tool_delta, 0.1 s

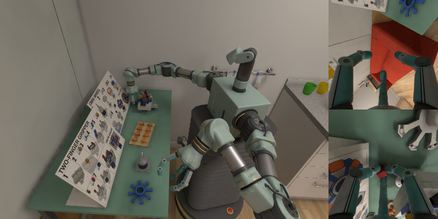R -216 883 1193, 9 99 -11, 91 -12 -40, 14, tips 0 -16 146, 11 6 145, -15 9 146. L 34 611 369, -63 70 -33, 43 67 61, 59, tips 0 38 146, 32 -19 147, -32 -19 147. Base. Camera 1711, 2 62 78, 100 -3 0

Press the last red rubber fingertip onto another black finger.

R500501477500500502486t500511495i491494495m512490493 L500500500500500500501t500500500i500500500m500500500 B500500500
